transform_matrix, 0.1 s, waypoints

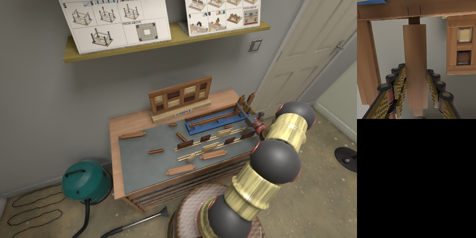R 570 -515 168, 100 -4 0, 4 100 2, 35. Camera 42 160 948, 57 -22 -79, -36 -93 0
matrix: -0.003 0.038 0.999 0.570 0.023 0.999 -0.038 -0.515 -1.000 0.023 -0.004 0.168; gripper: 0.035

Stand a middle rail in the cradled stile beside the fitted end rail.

matrix: 0.003 0.044 0.999 0.571 0.000 0.999 -0.044 -0.517 -1.000 0.000 0.003 0.163; gripper: 0.050
